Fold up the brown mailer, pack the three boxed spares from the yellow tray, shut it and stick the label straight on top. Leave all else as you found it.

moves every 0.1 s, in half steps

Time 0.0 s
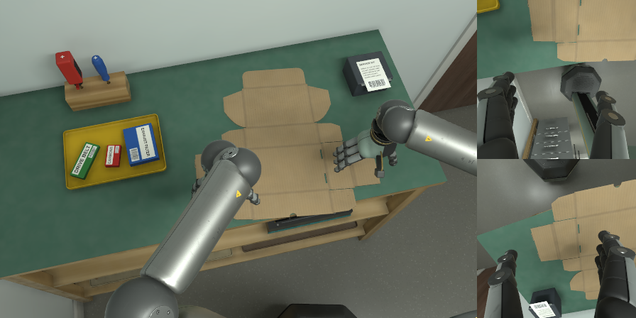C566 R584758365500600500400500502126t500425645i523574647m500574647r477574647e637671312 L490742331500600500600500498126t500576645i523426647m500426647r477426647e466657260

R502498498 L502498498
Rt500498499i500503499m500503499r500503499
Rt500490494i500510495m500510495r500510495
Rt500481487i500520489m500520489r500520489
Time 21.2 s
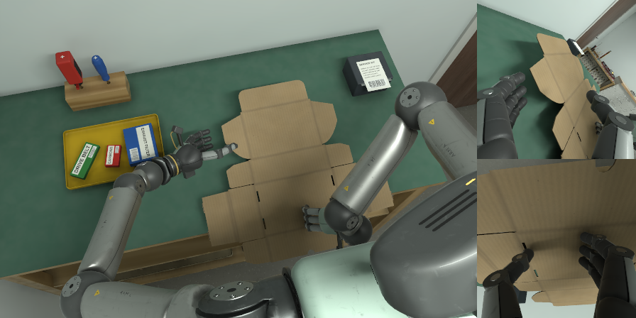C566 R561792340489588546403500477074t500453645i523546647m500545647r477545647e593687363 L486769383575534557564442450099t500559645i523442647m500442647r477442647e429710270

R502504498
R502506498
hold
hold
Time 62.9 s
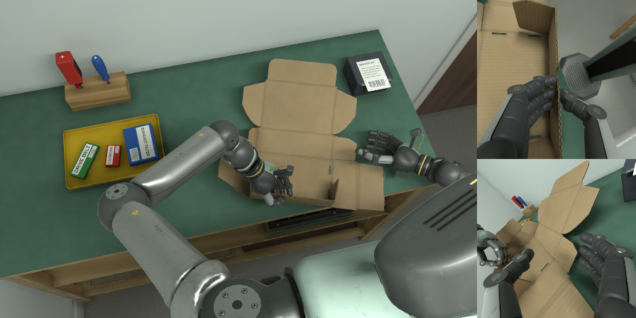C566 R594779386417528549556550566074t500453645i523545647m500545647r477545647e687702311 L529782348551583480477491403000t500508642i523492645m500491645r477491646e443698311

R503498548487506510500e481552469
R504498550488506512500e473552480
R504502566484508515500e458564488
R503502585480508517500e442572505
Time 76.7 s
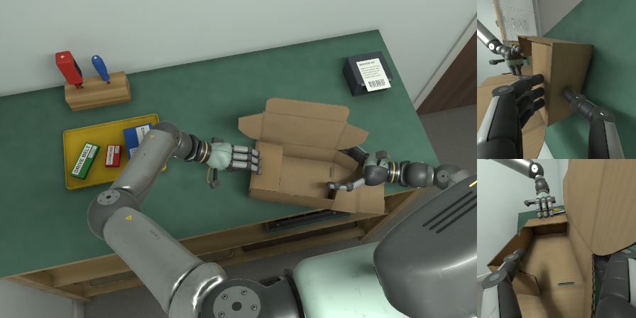C566 R568780370402511516516503599106t500439646i523563647m500563647r477563647e672725304 L508781370584554495446584508029t500520643i523472647m500473646r477474646e439697308

hold
hold
hold
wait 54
L503510495500500512500
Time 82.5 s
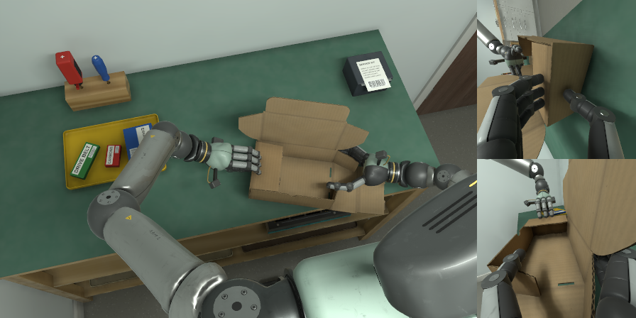C566 R568780370402511516516503599106t500439646i523563647m500563647r477563647e672725304 L508781370583555495446583508029t500520643i523472647m500473646r477474646e439697308

L507506495501500518500
L511504494501500522500
L513502494502500524500
L515506494503500530500
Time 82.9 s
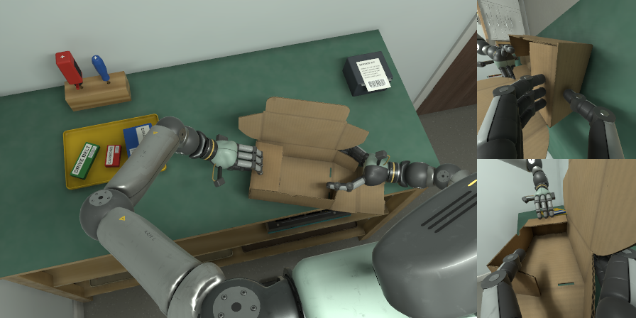C566 R568780370402512516516503599107t500439646i523563647m500563647r477563647e673725304 L509779370575567497434574510027t500520643i523474646m500476646r477476646e437695307

L513510494503500534500
L511512494504500538500t500501501i500502500m500503500
L511514494504500540500t500503501m500501500r500500501
L511516494504500540500t500505502i500501501m500500501r500499501
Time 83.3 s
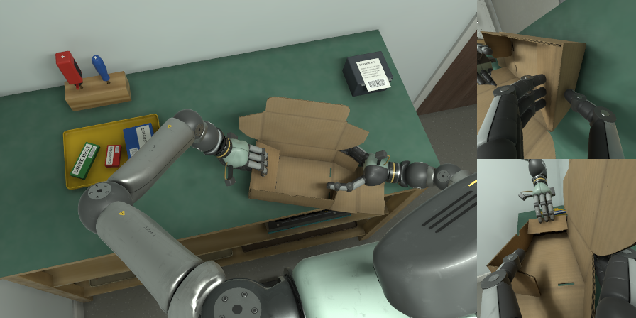C566 R568780370402511516516503599107t500438645i523563647m500563647r477563647e673725304 L511781370554584499417554512029t500522644i523475646m500476646r477476646e437691309

L509516493504500540500t500506501i500499500m500498500r500498500
L507516493504500540500t500509501i500496500m500495501r500495500
L503516495504500540500t500511500i500493500m500493500r500493500e535484541
L499516496504500540500t500508500i500494500m500493500r500493500
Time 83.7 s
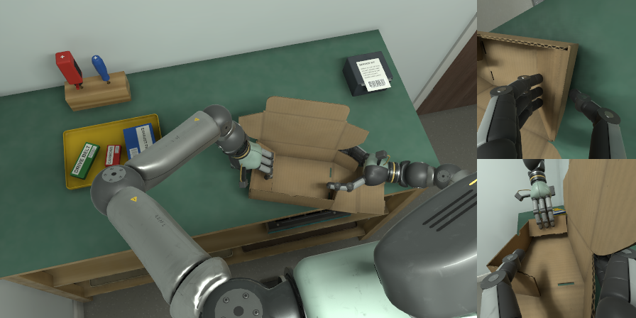C566 R568780370402511516516503599107t500438645i523563647m500563647r477563647e673725304 L512784369528596503405528513045t500532645i523469647m500469647r477469647e442688316

L497518496504500540500t500503500i500496500r500495500
L497520496502500538500
L500520498502500536500t500499500
L500510498503500522500i500501500m500501500r500501500
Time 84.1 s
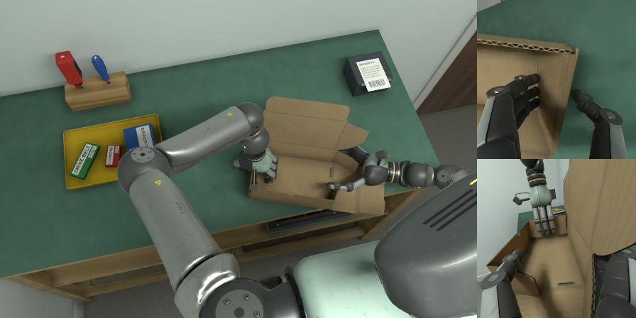C566 R568780370402511516516503599107t500438645i523563647m500563647r477563647e673724304 L511788369504600504401504514050t500533645i523466647m500466647r477465647e454687325

Li500502500m500502500r500502500
L495500497500500502500i500503500m500503500
Lt500498500i500500499m500499500r500499500
Lt500495500i500499500m500499500r500499500
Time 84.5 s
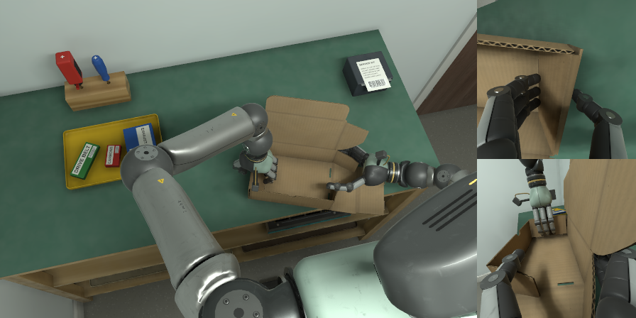C566 R568780370402512516516503599108t500438645i523563647m500563647r477563647e673724304 L511788369501600505401500514049t500532645i523466646m500466647r477466647e455687326

Li500499500
Lt500495500
Lt500495500
Lt500495500
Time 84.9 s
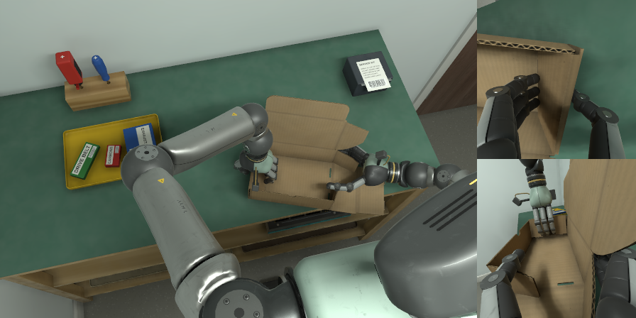C566 R568780370402511516516503599108t500437645i523563647m500563647r477563647e673724304 L511788369501600505401500514044t500528645i523465646m500465647r477465647e455687326

Lt500495500
Lt500495500
Lt500495500
Lt500495500
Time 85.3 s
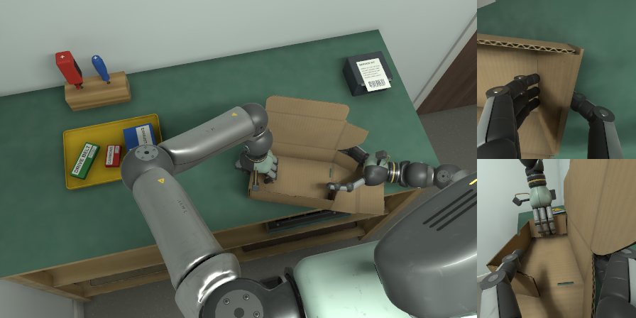C566 R568780370402511516516504599108t500437645i523563647m500563647r477563647e673724304 L511788369501600505401500514038t500521645i523465646m500465647r477465647e455687326

Lt500495500
Lt500499500
Lt500490496i500506499m500506499r500506499
Lt500480491i500512498m500513498r500512498
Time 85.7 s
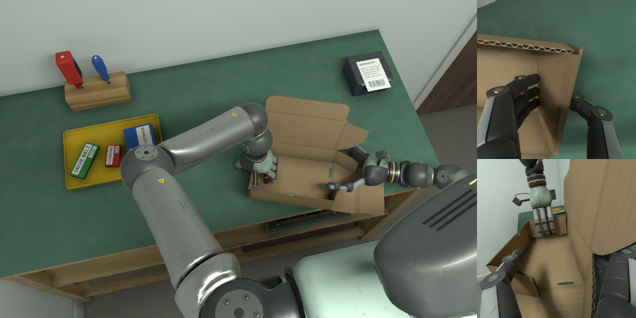C566 R568780370402511516516504599108t500437645i523563647m500563647r477563647e673724304 L511788369501600505401500514036t500519645i523466646m500466646r477466646e455687326

Lt500473486i500517497m500517497r500517497
Li500513497m500513497r500513497
Lt500478489i500511497m500512497r500512497
Lt500483492i500509498m500510498r500510498
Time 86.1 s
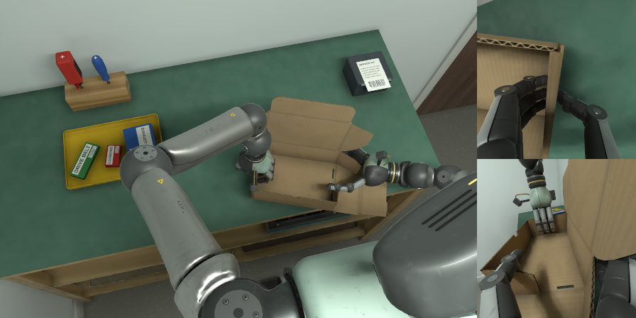C566 R568780369402511516516504599110t500436645i523564647m500563647r477563647e673724303 L510788369500600505401499514005t500504639i523481643m500481644r477480644e455687326

Lt500484493r500510498
Lt500485493i500507499m500508498r500509498
L506498499t500484492i500507499m500509498r500510498
L506506499t500483491i500508498r500510497
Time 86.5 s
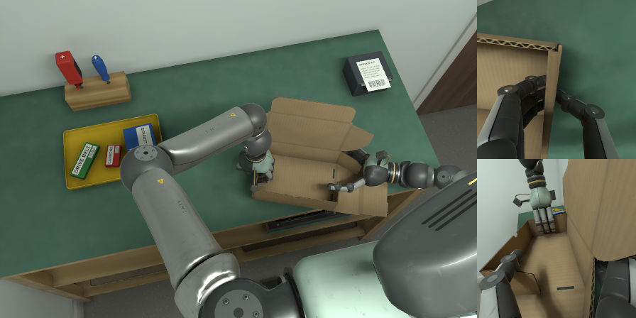C566 R568780370402511516516504599110t500436645i523564647m500563647r477563647e673724303 L510789369500600505401500514004t500503641i523483645m500482645r477481645e455687326

L506516499t500482491m500510497r500511497
L506520497i500509497r500512496
L505520495m500511497
L505514495t500480489m500510497r500511497
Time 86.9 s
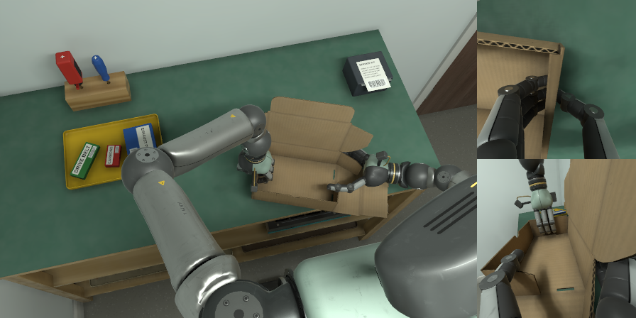C566 R568780369402511516516504599109t500436645i523564647m500563647r477563647e672725303 L510790369501600506401500514003t500503641i523483644m500482645r477481645e455688326

L505506495t500485492i500507499m500507498r500508498
L505504495t500495497i500502499m500503499r500503499
Lt500501500i500500499m500500499r500500499
Li500499500m500499500r500499500
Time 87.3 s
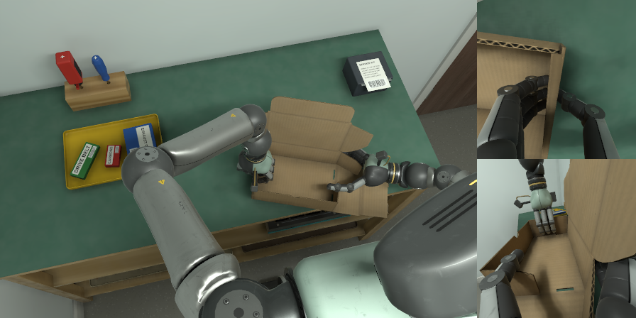C566 R568780369402511516516504599110t500436645i523564647m500563647r477563647e673725303 L510790369501600505401500514005t500505641i523483644m500482645r477480645e455688326

hold
Lt500500499i500498500m500498500r500498500
Lt500501499i500497500m500497500r500497500
Lt500501499i500496500m500496500r500496500
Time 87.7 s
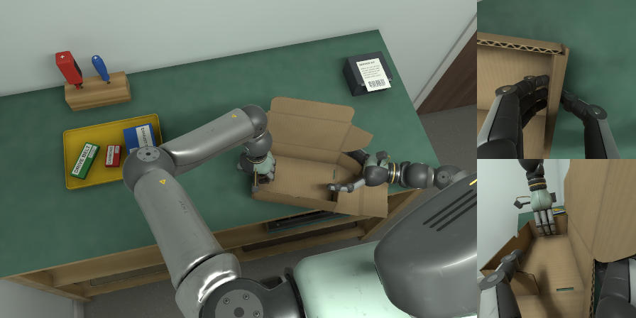C566 R568780369402511516516504599110t500436645i523564647m500563647r477563647e673725303 L511790369501600505401500514012t500508642i523480644m500479645r477477645e456688326

Lt500501499
Li500498500m500498500r500499500
L500496498500500498500t500500499i500498500m500498500r500499500
L506474497500502486500m500499500
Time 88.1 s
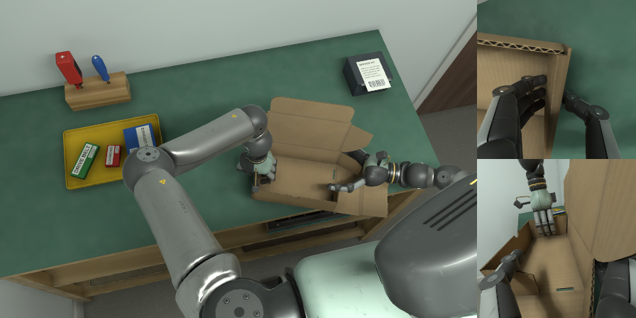C566 R568780369402511516516504599110t500436645i523564647m500563647r477563647e673725303 L511790369502600505401502514017t500511642i523476645m500475645r477475645e456688326

L512450496500502474500t500504500i500498500m500498500r500498500
L512446498499500470500t500511501i500495501m500496501r500495501
L508452499497500468500t500514502i500494502m500496501r500495501
L502464500497500466500t500513501i500494502m500497501e459492468
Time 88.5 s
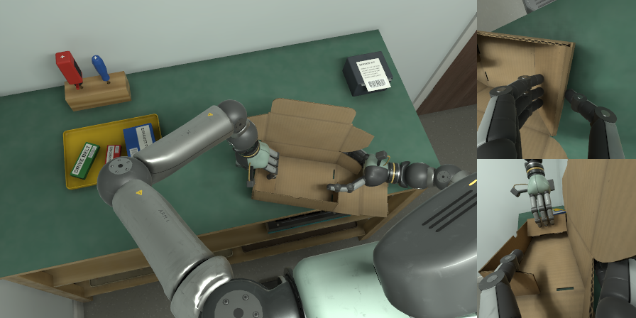C566 R568780369402511516516504599110t500435645i523564647m500563647r477563647e673725303 L514779368525597503404524514035t500524644i523471646m500471646r477470646e446686320

L496474501497500466500t500506501i500499501m500500501r500501500
L492478501495500466500i500504500m500504500r500504500
L488480500495500466500t500502501i500505500
L488484500495500468500i500505500m500505500r500504501
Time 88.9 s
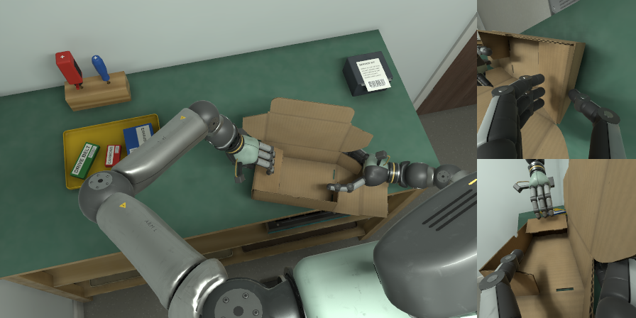C566 R568780369402511515516504599110t500435645i523564647m500563647r477563647e673725303 L513775369549587499413548513037t500529645i523473647m500474646r477473646e438686312

L488488498495500470500t500501500i500506500m500506500r500505500
L488492500498500474500i500508500m500508500r500508500
L488498500499500480500i500510500m500510500r500510500
L488500500498500486500i500505500m500504500r500505500
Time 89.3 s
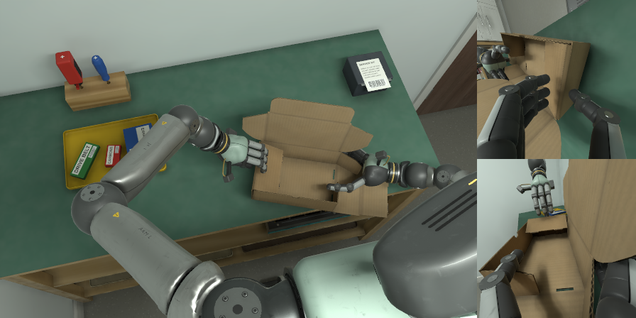C566 R568780369402511515516504599110t500435645i523564647m500563647r477563647e673725303 L511773369562578498422562512030t500529645i523481647m500482646r477480647e435688308

L488502500499500492500i500505500m500504500r500505500
L488504500499500494500t500496499i500502499m500501499r500501499
L490506500499500494500t500487497i500506498m500506498r500506498
L494514499t500498500i500502500m500501500r500502500
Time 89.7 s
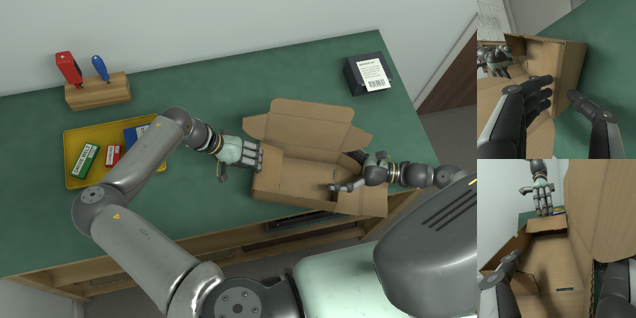C566 R568780369402511515516504599110t500435645i523564647m500563647r477563647e673725303 L509774369567574497426567511019t500523643i523487646m500487645r477486645e435689307

L498524498t500498501m500500501
L499524496t500497502i500499501
L499522496t500492501m500499501r500499501
L499528496t500496499i500504499m500503499r500503499
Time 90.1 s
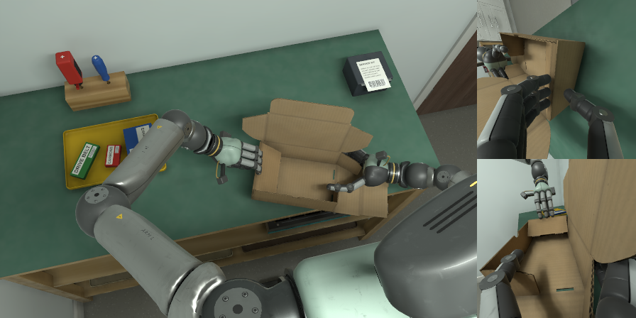C566 R568780369402511515516504599110t500436645i523564647m500563647r477563647e672725304 L509777370568573497427568512019t500520645i523482647m500483647r477483647e436691307

L497532496
L497530494t500501499
hold
hold
hold
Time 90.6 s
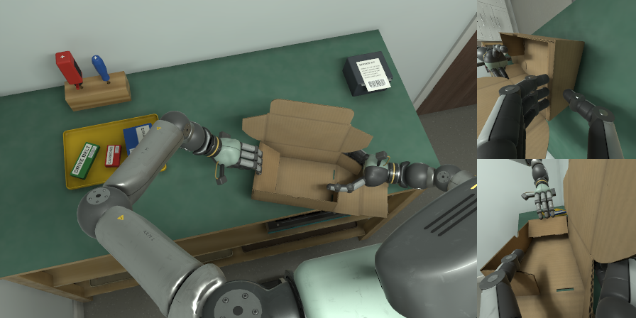C566 R568780369402511515516504599109t500436645i523564647m500563647r477563647e672725304 L509778370569572497428569512021t500520644i523480647m500481647r477482647e436692307

hold
hold
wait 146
L503524493498498500500
L507522493497498494500i500506499m500505499r500504499
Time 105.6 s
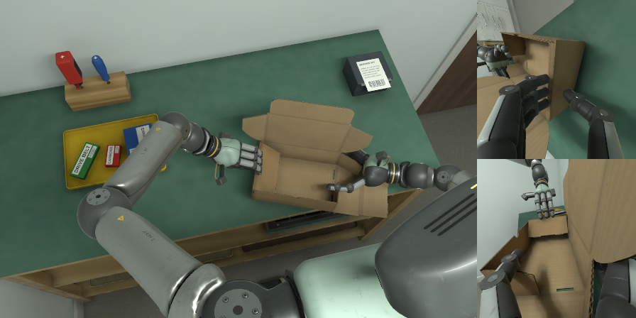C566 R568780369402511516516504599109t500436645i523564647m500563647r477563647e672725304 L509778370571571497430571511021t500520644i523480647m500481646r477482646e436692307

L511520492497500494500t500501501i500502499m500501500r500501500
L513518492t500503501i500498499m500498500r500496500
L515518492500500512500t500503501i500497500m500497500r500495501
L517516491500500524500m500497500r500494502
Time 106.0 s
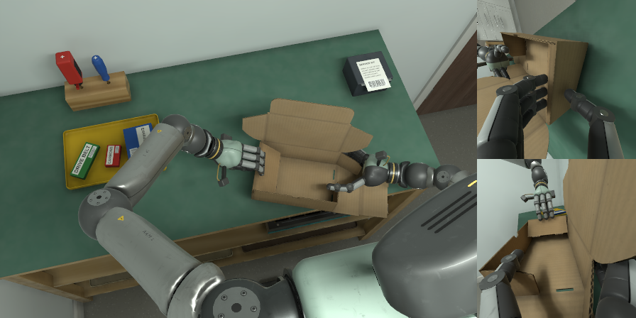C566 R568780369402511516516504599110t500436645i523564647m500563647r477563647e672725303 L511780369569572497429569511027t500522645i523477647m500477647r477477646e437694307

L515512494501500532500t500504500i500497500m500497500r500495501
L510506497503500536500i500497500m500497500
L507506495506500538500
L506506497506500538500t500502500i500498500m500498500e521478533
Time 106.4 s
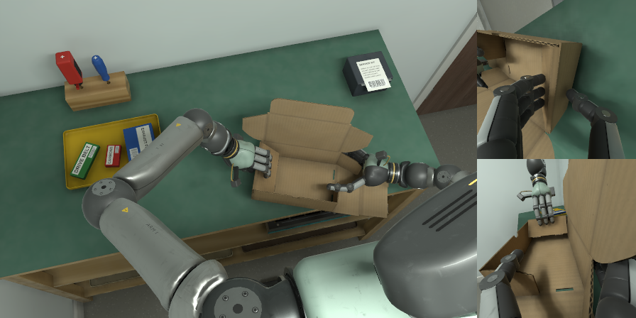C566 R568780369402511516516504599110t500436645i523564647m500563647r477563647e673725303 L513782369548588500413547513034t500525645i523474647m500474647r477473647e438691311

L504510497504500538500t500505500i500495499m500496499r500498500
L504512497504500538500t500507500i500493499m500493499r500495500
L504516497504502538500m500493499r500495499
L502516498504502538500i500498500m500498500
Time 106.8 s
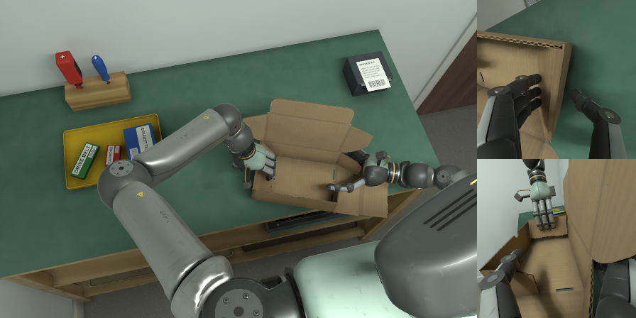C566 R568780369402511516516504599110t500436645i523564647m500563647r477563647e672724303 L512785369521598503403521515046t500531645i523467646m500467646r477468646e445688319

L500518498504500538500i500501501r500499500
L501518496503500536500m500502501
L499512496501500522500
L500504498501500508500i500502500m500502500r500502500
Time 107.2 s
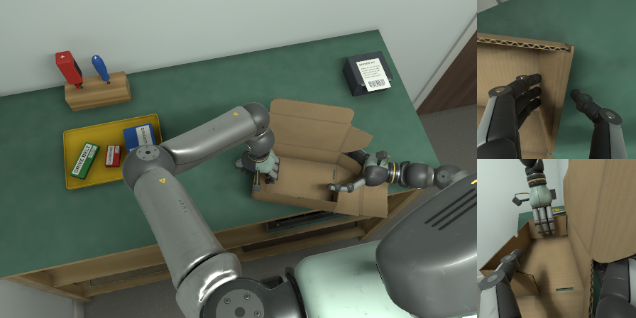C566 R568780369402511515516504599110t500436645i523564647m500563647r477563647e672724303 L512788369501600505401500515047t500532645i523468647m500468647r477467647e456687326

Li500502500m500502500
Lt500499500i500501500m500501500
L498500498t500495500r500505500
hold
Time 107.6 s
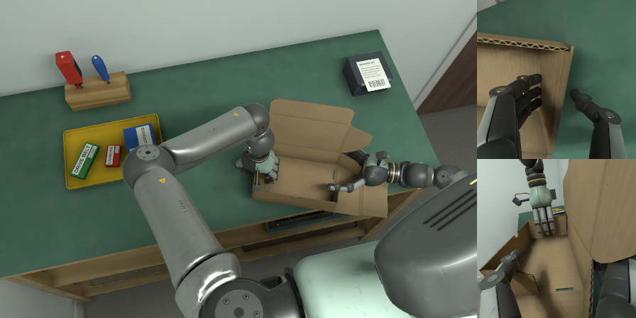C566 R568780369402511515516504599110t500436645i523564647m500563647r477563647e672724303 L512788369501600505401500515044t500530645i523469647m500468647r477469647e456687327

Lt500495500r500500499
Lt500495500r500499500
Lt500495500
Lt500495500
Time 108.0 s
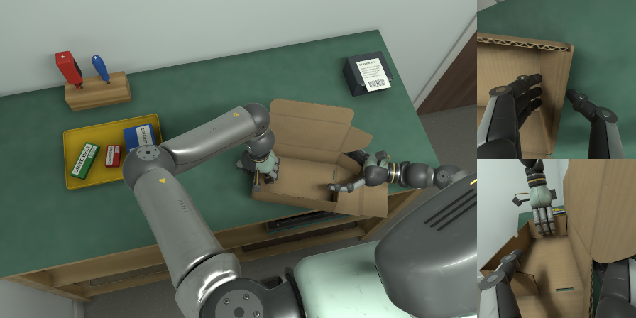C566 R568780369402511515516504599110t500436645i523564647m500563647r477563647e672724303 L512788369501600505401500515038t500525645i523469647m500468647r477468647e456687327

Lt500495500
Lt500495500
Lt500495500
Lt500495500
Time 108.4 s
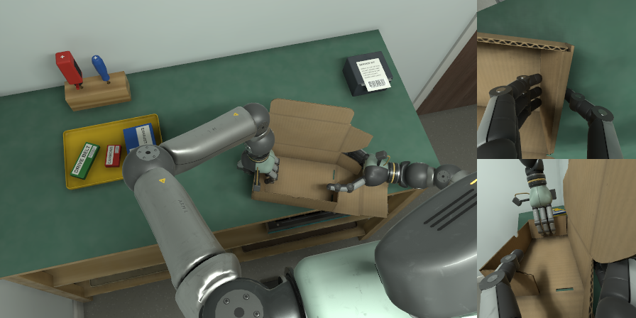C566 R568780369402511515516504599110t500436645i523564647m500563647r477563647e672724303 L512788369501600505401500515033t500519645i523469647m500468647r477468647e456687327

Lt500495500
Lt500496500
Lt500495500
Lt500496500
Lt500495500
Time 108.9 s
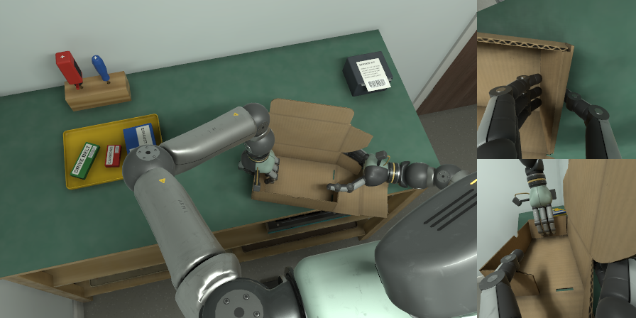C566 R568780369402511515516504599110t500436645i523564647m500563647r477563647e672724303 L512788369501600505401500515028t500514645i523469647m500468647r477468647e456687327

Lt500491496i500507499m500506499r500506499
Lt500482490i500513497m500512497r500512497
Lt500474485i500517496m500517496r500517496
Lt500477486i500512497m500512497r500512497
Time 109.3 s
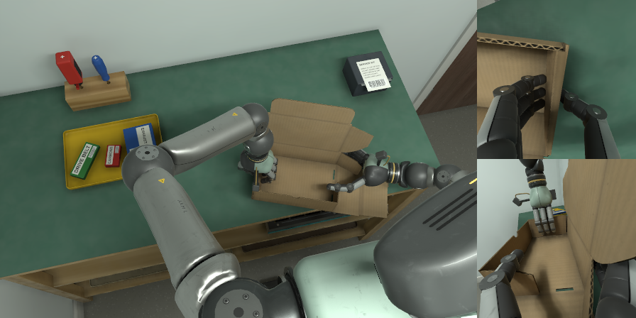C566 R568780369402511516516504599110t500436645i523564647m500563647r477563647e672724303 L511788369500600505401500515016t500509643i523476646m500475645r477475645e456687326

R500502498 Lt500479488i500510498m500510498r500510498
Lt500482490i500508498m500508498r500508498
hold
Li500508498m500509498r500509498
L508504497t500481490
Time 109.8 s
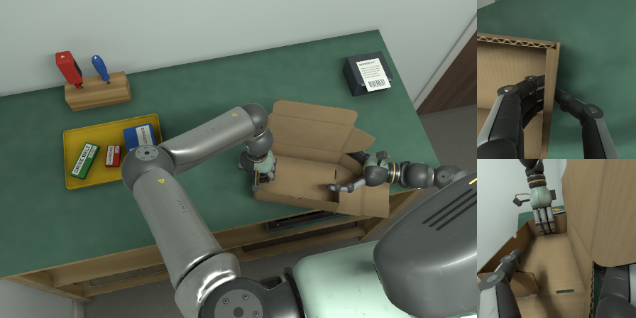C566 R568780369402511516516504599110t500435645i523564647m500563647r477563647e673724303 L511788369501600505401500515004t500503641i523482645m500481645r477480645e455687326

L508512497t500481489i500509497
L506516497t500480489m500510497r500510497
L506520497i500510497
L506528497t500480487r500511497
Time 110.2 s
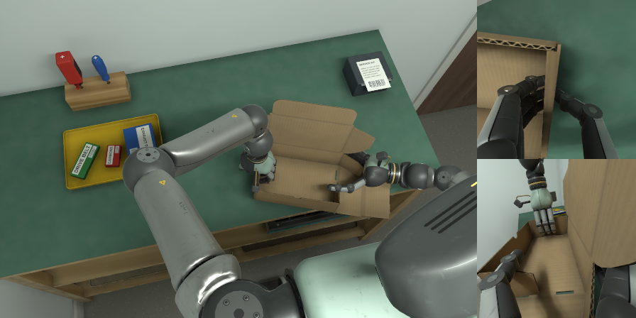C566 R568780369402511516516504599110t500435645i523564647m500563647r477563647e672724303 L511789369501600505401500515003t500502641i523482645m500481645r477480645e456688326

L506534497
hold
L505530495
hold
hold
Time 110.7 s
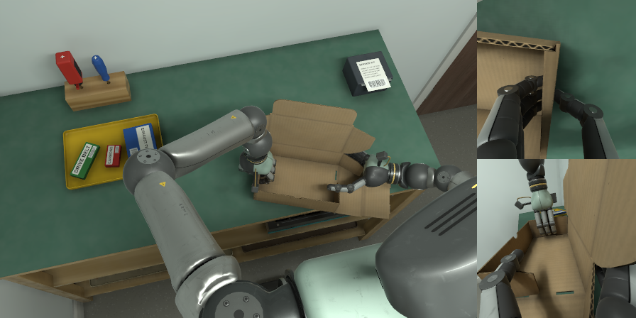C566 R568780369402511516516504599110t500436645i523564647m500563647r477563647e672724304 L511791369502600506401501515003t500501640i523482645m500481645r477480645e456689326

L505520495t500484492i500508498m500509498r500509498
L507512495t500489495i500506499m500506499r500506499
L509508495t500496498i500502499m500502499r500502499
L511504494t500500499i500500499m500500499r500500499
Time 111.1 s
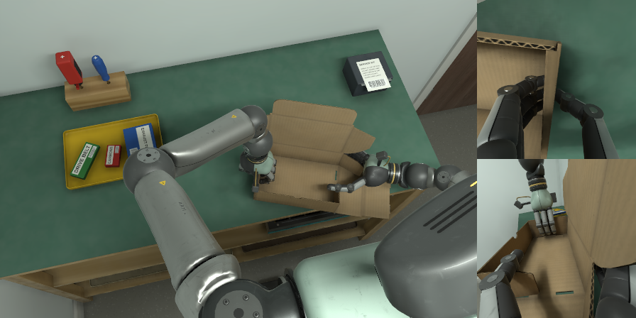C566 R568780369402511516516504599110t500435645i523564647m500563647r477563647e672725303 L511790369501600505401500515005t500503641i523482645m500481645r477480645e456689326

L515500494t500500499i500499500m500499500r500499500
L517494493502500500500t500498499i500499500m500499500r500500501
L516488496513502492500r500499500
L514484500524504484500t500496498i500498500m500498500r500498500
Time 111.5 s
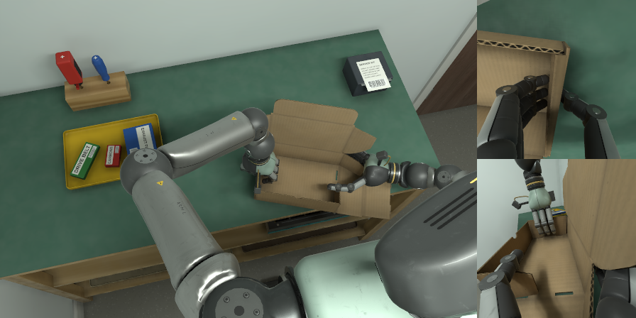C566 R569780370402511516516504599110t500435644i523564647m500563647r477563647e673724303 L514789369504599511401503516012t500509643i523480645m500479645r477478645e454689325

L510480500530506481500t500501498i500493501m500493501r500494500e443498458
L508478501532506483500t500510499i500490501m500490501r500492501e442498454
L509478503534504483500t500514500i500490501r500493501e443504448
L504482501532504483500t500515500i500492501m500496501r500496501
